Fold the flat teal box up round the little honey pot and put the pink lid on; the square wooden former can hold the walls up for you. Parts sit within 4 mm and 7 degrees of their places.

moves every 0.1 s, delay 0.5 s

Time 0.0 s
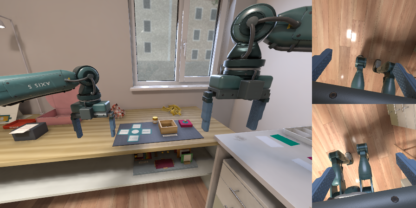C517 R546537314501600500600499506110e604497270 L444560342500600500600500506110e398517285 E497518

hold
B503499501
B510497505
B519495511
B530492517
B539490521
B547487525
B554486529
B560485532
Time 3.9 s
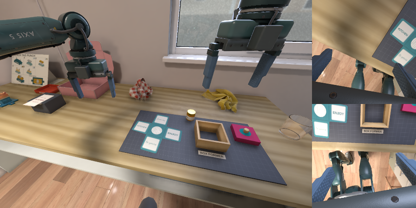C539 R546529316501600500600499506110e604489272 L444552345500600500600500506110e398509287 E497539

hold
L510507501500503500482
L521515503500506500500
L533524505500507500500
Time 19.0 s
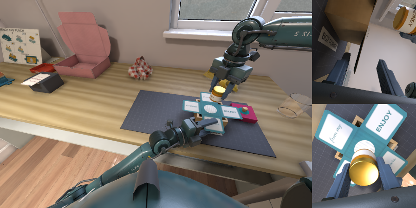C543 R563576340500600500555500416045e613511285 L549589310595503532501400506049e437613255 E497543

L500500500
R500500500
R500505500
R500511500
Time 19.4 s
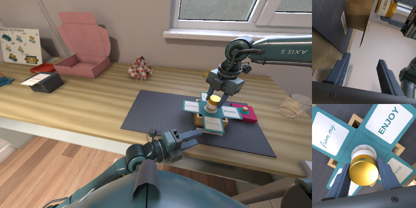C543 R562583340500600500555500416045e613514287 L537589303595503532501400506049e424613248 E497543

R500514500e502510503
R500514500e503511502
R501516499
R501518500
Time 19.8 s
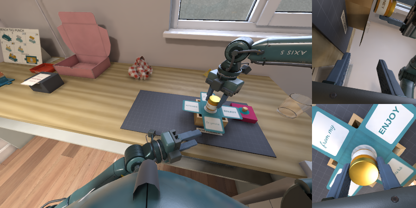C543 R562584340500600500555500416045e613514287 L537589303595503532501400506049e424613249 E497543

R500516500
R500515500
R500518500
R500523499
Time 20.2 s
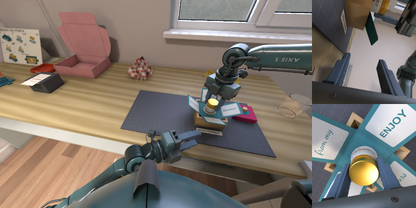C543 R562590340500600500555500416045e613518288 L537589303595503532501400506049e424613249 E497543

R500518500
R500507500
R500503500
hold
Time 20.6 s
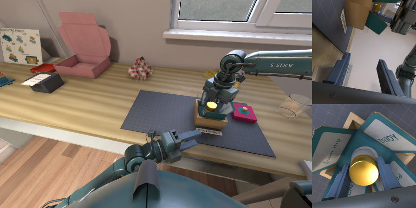C543 R562595340500600500555500416045e613520289 L537589303595503532501400505049e424613249 E497543

hold
R500500500
hold
hold
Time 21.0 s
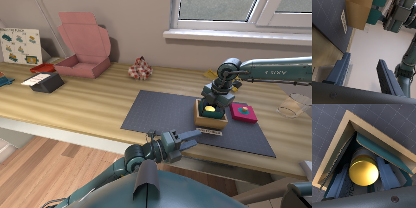C543 R562599340500600500555500416045e613521290 L537589303595503532501400506049e424613249 E497543

hold
R500500500500500500510
R500500500500500500506
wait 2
R500499500
R500495500
R500487499
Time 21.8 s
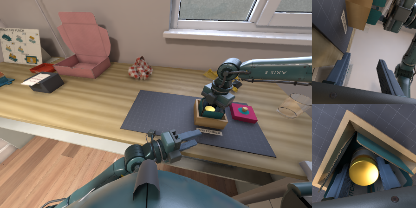C543 R562599340500600500555500416052e613521290 L537589303595503532501400506049e424613249 E497543

R500475499
R501464500
R502455501500501500500
R509457501500501500481
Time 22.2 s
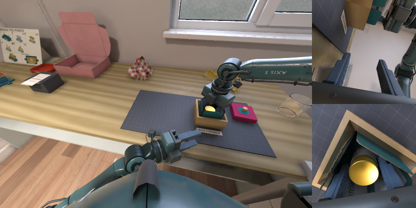C543 R562597340500600500555500416051e613521290 L537589303595503532501400506049e424613249 E497543

R526472502500502500500e509493485
R542487504
R550497505500502500500
R551503505500503500500
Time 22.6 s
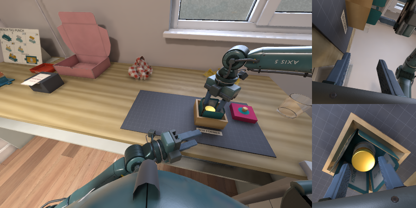C543 R563584340500600500554500416051e614517287 L537589303595503532501400506049e424613249 E497543

R549507504
R549512504500502499500
R545519504500503499500
R538523504500503499500
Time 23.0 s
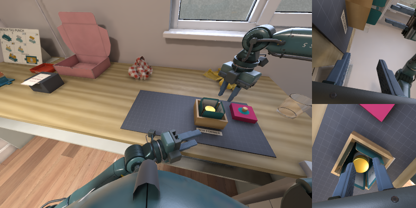C543 R578576341500600501552501415032e620517279 L537589303595503532501400506049e424613249 E497543

R527519503500503500500
R516511502
hold
R501501500
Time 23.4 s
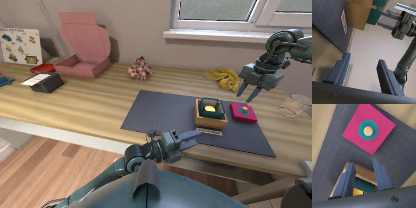C543 R600582343500600500548500412032e625523273 L537589303595503532501400506049e424613249 E497543

hold
hold
R499513500
R499527500
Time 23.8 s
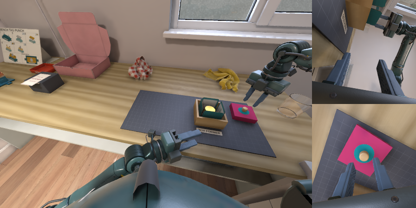C543 R606587344500600500546500411032e626526272 L537589303595503532501400506049e424613249 E497543

R499530500
R500523500
R500512500 L500500500
R500504500
hold
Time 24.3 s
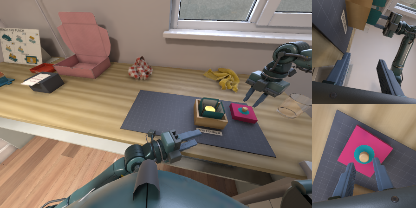C543 R606590344500600500547500412032e626528272 L537589303595503532501400506049e424613249 E497543

R500500500500500500496
R500500500
R500500500500500500496
hold
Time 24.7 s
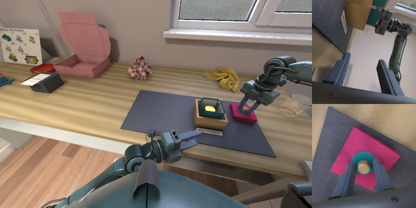C543 R606598344500600500547500412032e626529273 L537589303595503532501400506049e424613249 E497543

R500500500500500500496
hold
R500500500500500500496
hold
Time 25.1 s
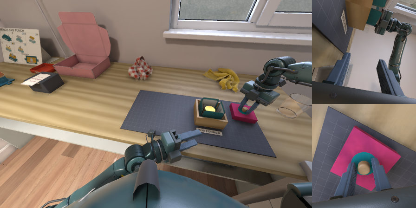C543 R606598344500600500547500412025e626529273 L537589303595503532501400506049e424613249 E497543

R500498500500500500496
R498489500
R496477499
R495463499501500498500
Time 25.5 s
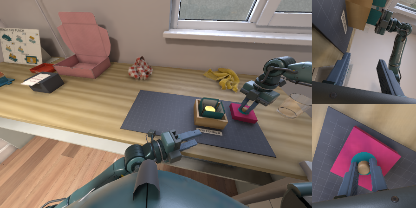C543 R606598344500600500547500412020e626529273 L537589303595503532501400506049e424613249 E497543

R492453499501499497500
R485452498501498497500
R476458497502497497500
R463476495502498496500e492484508
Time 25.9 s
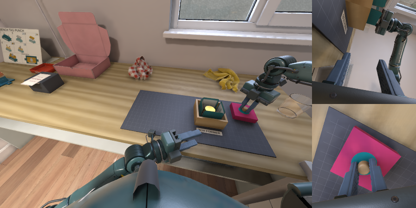C543 R605595344500600500547500412020e626528272 L537589303595503532501400506049e424613249 E497543

R452492494501498496500
R447501494501498497500
R446502494502498497500
R447502493502498497500
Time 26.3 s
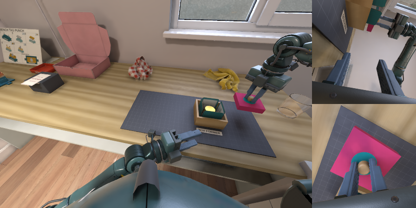C543 R599575343504600503549501413020e625523272 L537589303595503532501400506049e424613249 E497543

R449501493502498498500e478485522
R461501495502498498500e480486518
R476501497502498497500
R489501499
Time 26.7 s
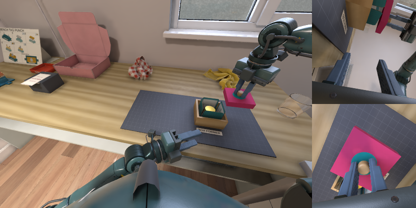C543 R577573340510599506551500414020e619518280 L537589303595503532501400506049e424613249 E497543

R497500500500499500500
hold
hold
R501506501
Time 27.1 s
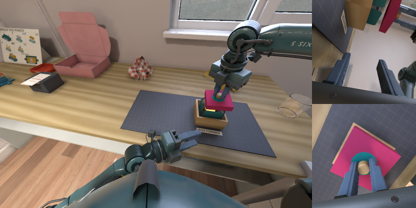C543 R562573338514599509553500415020e612512287 L537589303595503532501400506049e424613249 E497543

R502511501
R502511501
R502507501
R504503502
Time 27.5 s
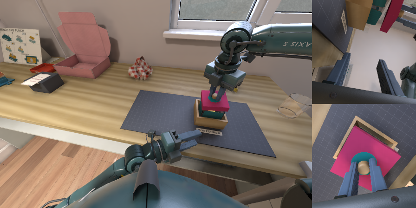C543 R560573338514599509554500416020e611512288 L537589303595503532501400506049e424613249 E497543

R506502504
R505502504498500503500
R503503502496500507500
R502504501494500509500
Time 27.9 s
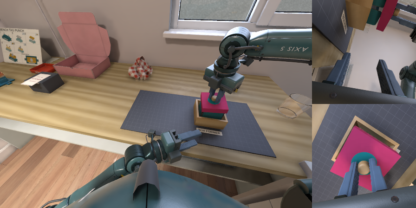C543 R561577339514599509554500416020e612514288 L537589303595503532501400506049e424613249 E497543

R502505501494500510500
R501504501496500507500
hold
hold
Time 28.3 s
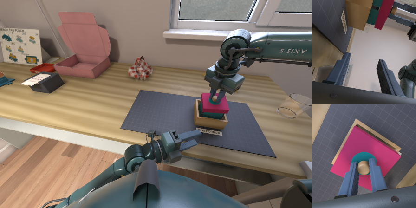C543 R562578340511599507554500416020e613516287 L537589303595503532501400506049e424613249 E497543

R499506499
R498512499
R499512499
R500508500500500500514
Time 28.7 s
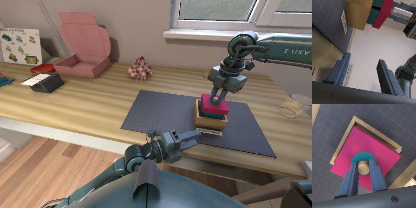C543 R563580340500600500554500416020e615519286 L537589303595503532501400506049e424613249 E497543

hold
R500502500
hold
R500498500
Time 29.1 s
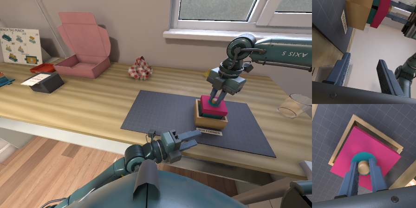C543 R562583340500600500554500416020e615520287 L537589303595503532501400506049e424613249 E497543

R500483500
R500467500e498486496
R500459500
R500461500
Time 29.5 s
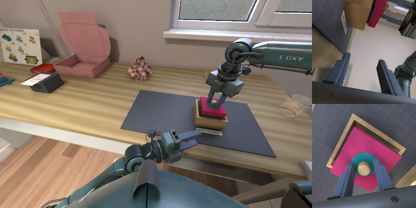C543 R563584340500600500554500416034e615520287 L537589303595503532501400506049e424613249 E497543

R500476500
R499492500
hold
hold
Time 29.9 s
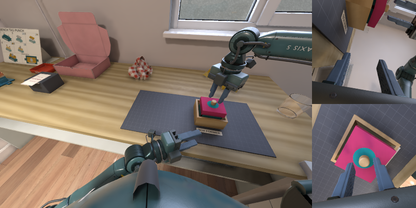C543 R563571340500600501554501416034e614516286 L537589303595503532501400506049e424613249 E497543

hold
hold
hold
hold
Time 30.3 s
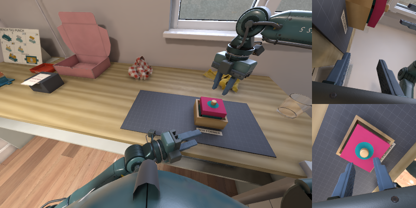C543 R562567340500600500554500416034e614514285 L537589303595503532501400506049e424613249 E497543

hold
hold
hold
hold
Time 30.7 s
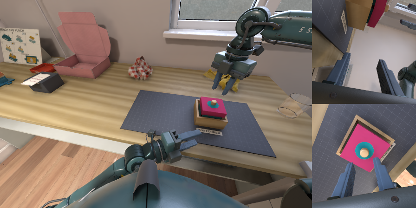C543 R562567340500600500554500416034e614514285 L537589303595503532501400506049e424613249 E497543

hold
hold
hold
hold
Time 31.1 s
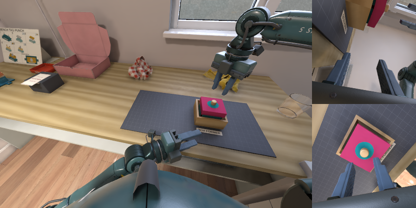C543 R562567340500600500554500416034e614514285 L537589303595503532501400506049e424613249 E497543

done
